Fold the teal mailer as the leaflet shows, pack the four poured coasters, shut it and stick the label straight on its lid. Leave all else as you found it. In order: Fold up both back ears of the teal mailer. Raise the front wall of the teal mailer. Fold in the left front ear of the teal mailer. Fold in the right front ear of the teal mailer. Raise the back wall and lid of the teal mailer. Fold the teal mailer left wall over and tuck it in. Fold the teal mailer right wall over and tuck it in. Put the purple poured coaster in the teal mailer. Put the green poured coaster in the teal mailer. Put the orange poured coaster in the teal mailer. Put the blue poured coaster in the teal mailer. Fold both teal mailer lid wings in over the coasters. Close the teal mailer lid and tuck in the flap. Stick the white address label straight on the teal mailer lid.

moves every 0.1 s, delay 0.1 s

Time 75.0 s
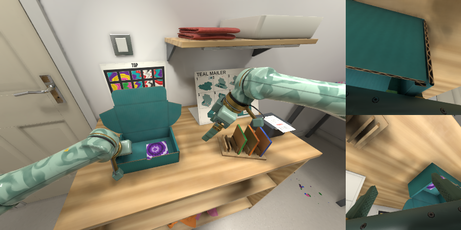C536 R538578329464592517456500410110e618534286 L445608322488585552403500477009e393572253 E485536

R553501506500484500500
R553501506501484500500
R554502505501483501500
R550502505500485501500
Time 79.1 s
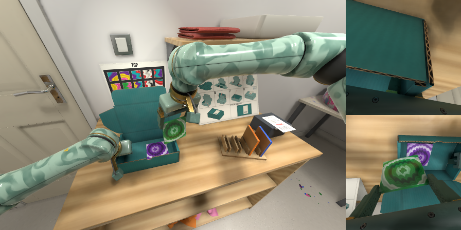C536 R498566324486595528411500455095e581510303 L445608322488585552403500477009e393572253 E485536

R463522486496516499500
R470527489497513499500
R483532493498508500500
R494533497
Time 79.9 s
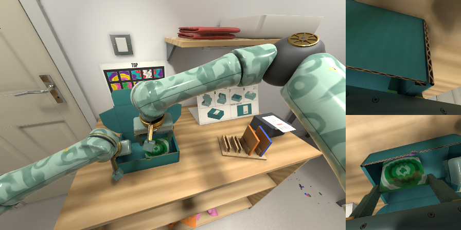C536 R483583318494596525403500476095e557512306 L445608322488585552403500477009e393572253 E485536

R500505502
R499510505
R497511513
R494509522
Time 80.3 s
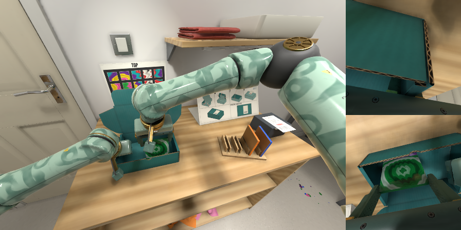C536 R483586320494597525403500476095e556513307 L445608322488585552403500477009e393572253 E485536

R494511525
R494515524
R495518521
R496520518
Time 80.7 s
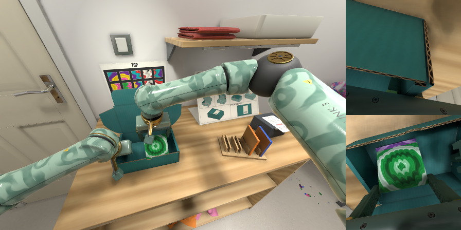C536 R480591330493597525403500476095e554519309 L445608322488585552403500477009e393572253 E485536

R497522513
R498523509500500499507
R499522506500500499506
R499520504
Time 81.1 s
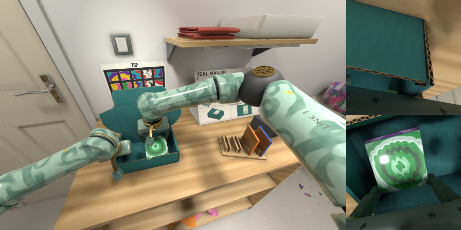C536 R479600335494597524403500477095e551527310 L445608322488585552403500477009e393572253 E485536

R500515501
R500510500
R500505499501500500500
R500502500501500500510
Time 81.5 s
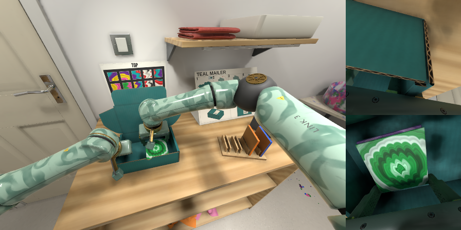C536 R479606336494597524403500476095e550531311 L445608322488585552403500477009e393572253 E485536

R500500500501500500509
R500500500
hold
R500497500
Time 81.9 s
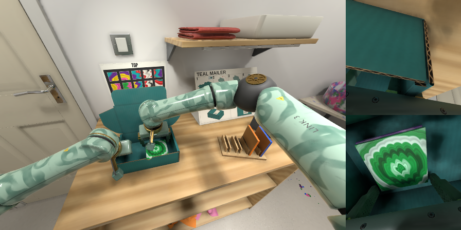C536 R479606336494597525403500476104e550531311 L445608322488585552403500477009e393572253 E485536

R500485500
R500472499
R502465496500498499500
R503464492500497499500
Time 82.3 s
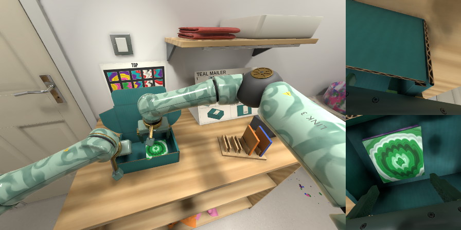C536 R479599336494597525403500476104e551528311 L445608322488585552403500477009e393572253 E485536

R504464490500497499500
R506467490500496499506
R519476491501490500500
R533487493502485502500
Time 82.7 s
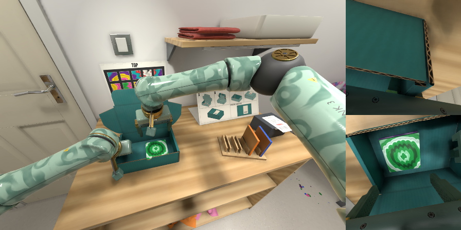C536 R482584332493596526405501469110e555518309 L445608322488585552403500477009e393572254 E485536

R541492493503482503500
R541492493503482502500
R541492493503482502500
R542493493502481502500
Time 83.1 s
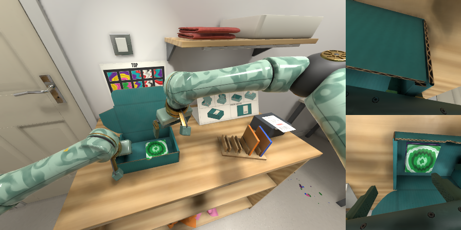C536 R499580329483595527416500446110e577519307 L445608322488585552403500477009e393572253 E485536

R542493492502481502500
R542493493502482502500
R546497497502484502500
R550501502501485501500
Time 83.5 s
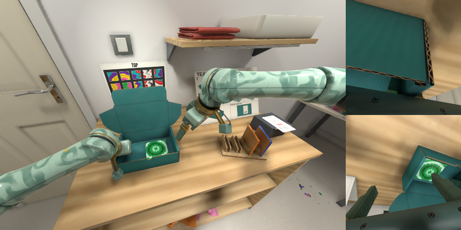C536 R517577326472593525433500425110e600525299 L445608322488585552403500477009e393572253 E485536

R551502504500486501500
R551502504500486501500
R551502504500486501500
R551501504500486500500
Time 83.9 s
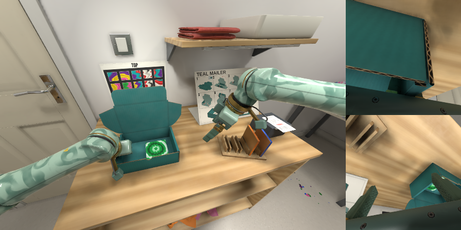C536 R539577328465592519451500413110e619533285 L445608322488585552403500477009e393572253 E485536

R551502504500486500500
R551501504500487501500
R552501504500486501500
R551501504501486500500
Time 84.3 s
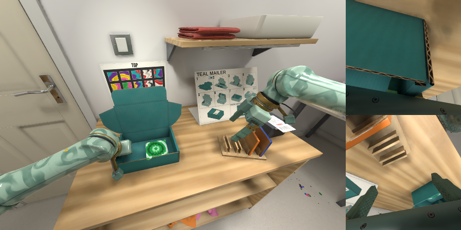C536 R561578330460591512469499405110e629539271 L445608322488585552403500477009e393572253 E485536

R551502504501486500500
R548502503500487500500
R530501502500492500500
R511500501
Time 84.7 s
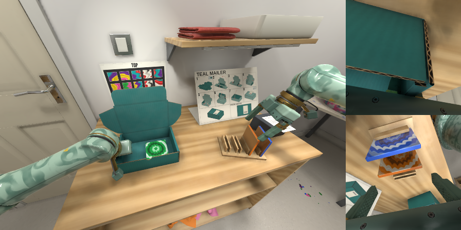C536 R582578331458590505488500401110e633541263 L445608322488585552403500477009e393572253 E485536

hold
hold
hold
hold
R499509500500499500500
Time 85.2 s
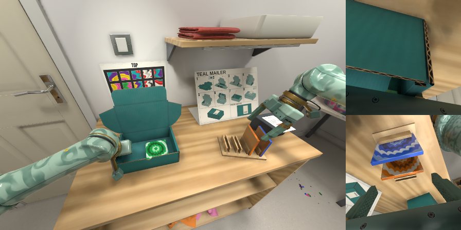C536 R583578331458591505489500401110e633541263 L445608322488585552403500477009e393572253 E485536

R499517500
R500520500
R500517500
R500510500
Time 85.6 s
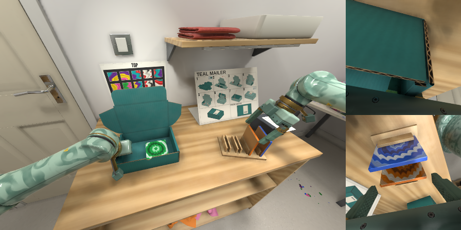C536 R583584332458591504490500400110e633541263 L445608322488585552403500477009e393572253 E485536

hold
hold
R499499500500500500482
hold
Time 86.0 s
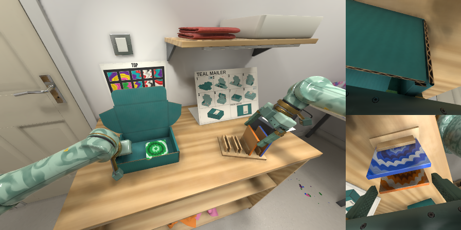C536 R583587332458591504490500400110e633542263 L445608322488585552403500477009e393572253 E485536

hold
hold
R500498500
R500488500500500500497
R500477500
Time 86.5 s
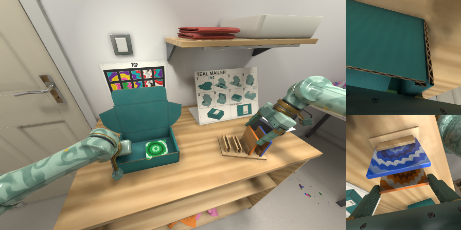C536 R583587332458591504490500400095e633542263 L445608322488585552403500477009e393572253 E485536

R500467499
R496461500500501500500
R480468502500508500500
R462477504500514500500e494492514
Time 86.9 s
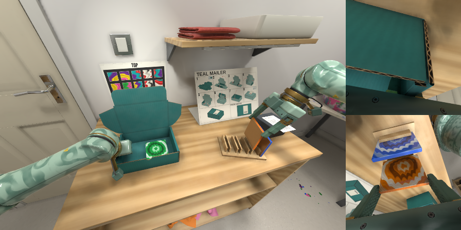C536 R583574331458591504490500401095e633540264 L445608322488585552403500477009e393572253 E485536

R454484504500517500500e493490516
R452488501500517499500e491489519
R451494498499517499500e489490521
R450497496499517499500e486489524
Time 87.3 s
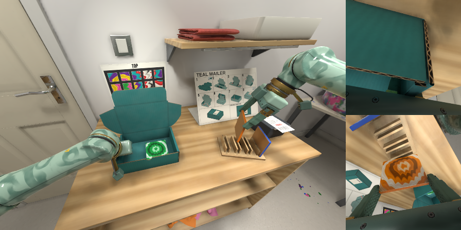C536 R565567333461591514467500406095e629537271 L445609323488585552403500477009e393573254 E485536

R450498494499516499500e482486526
R450498494499516499500e477484529
R450498494499516499500e473481531
R450499494498516499500e466479531
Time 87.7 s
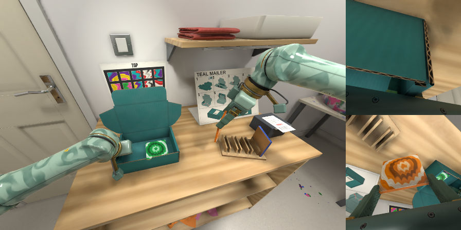C536 R543566331468592521445500416095e621531282 L445608322488585552403500477009e393572253 E485536

R451498494498516499500
R451498494499516499500
R451499494499516498500
R450499494499516499500
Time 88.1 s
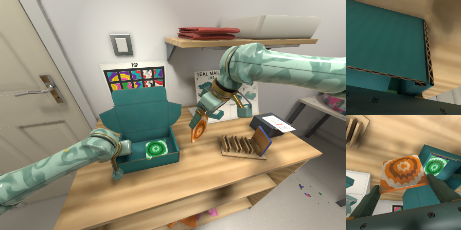C536 R522565328475593526427499432095e605521295 L445608322488585552403500477009e393572253 E485536

R451499494499516499500
R452500493498516499500
R455506490497517499500
R459513487497517499500
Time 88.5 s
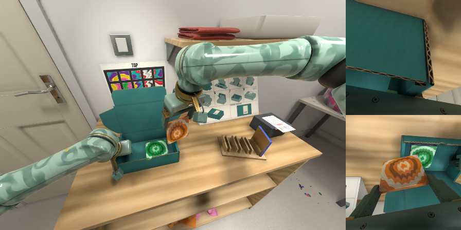C536 R501566325484595528413500451095e582511303 L445608322488585552403500477009e393572253 E485536

R464518487496516499500
R469522488496514499500
R481528493498509499500
R494530497
